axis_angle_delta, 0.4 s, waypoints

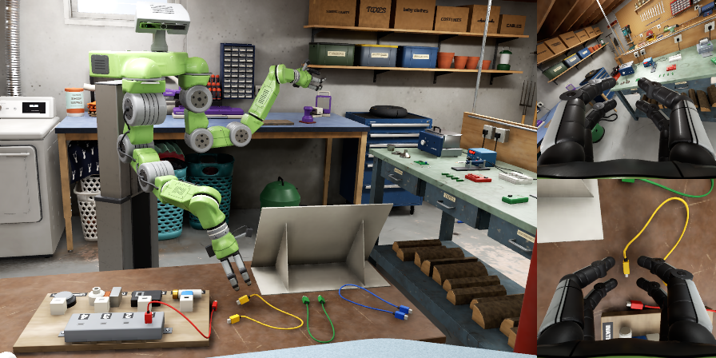R 499 -406 71, 42 5 -90, 41 -90 14, 30, tips 18 -23 147, 18 23 147, -18 23 147, -18 -22 147. L 494 641 586, 54 83 -10, 71 -52 -48, 29, tips 18 23 147, 18 -23 146, -18 -23 146, -18 23 146. Base. Camera 916 -1625 726, -26 93 -26, 96 28 4

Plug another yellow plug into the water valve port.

right position: 1.0 0.1 -2.1; rotation: -0.33 -0.20 0.92 1.1; gripper: 1.0; thumb: 0.0 1.0 -0.3; index: 0.0 -1.4 -0.4; middle: 0.0 -1.3 -0.4; ring: 0.0 1.3 -0.4
left position: 0.1 0.0 0.0
base: 0.0 0.0 0.0
